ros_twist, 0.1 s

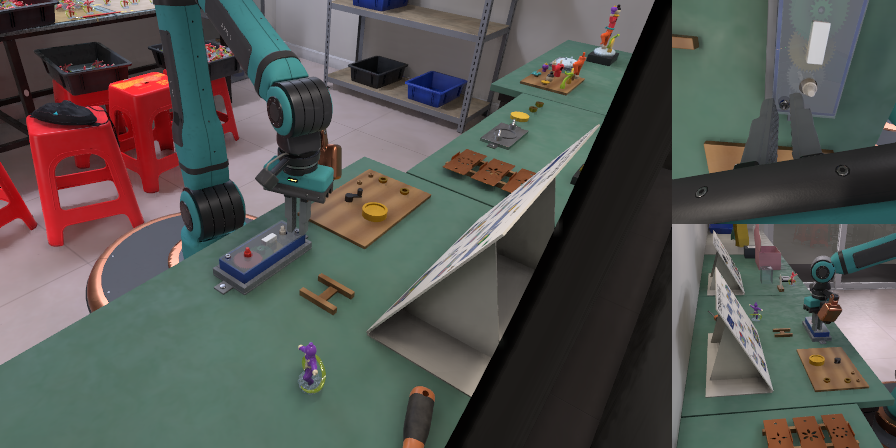R 392 -237 54, 1 0 -100, -100 0 -1, 12. Camera 668 -917 570, -24 79 -57, 94 33 6

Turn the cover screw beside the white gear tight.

twist: {linear: {x: -0.005, y: -0.001, z: 0.007}, angular: {x: -0.06, y: 0.06, z: 1.68}}
gripper: {position: 0.012}
